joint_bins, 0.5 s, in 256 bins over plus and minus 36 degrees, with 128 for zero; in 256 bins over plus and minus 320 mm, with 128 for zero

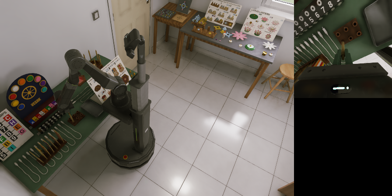R joints -62 40 102 0 37 89, 312 341 146, 0 0 -100, -44 -90 0, 11. Torso joints 506. Base. Camera -686 750 1469, 33 -53 -78, -84 -54 1

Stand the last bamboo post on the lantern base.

131 112 127 128 145 124 0 128 128 128 128
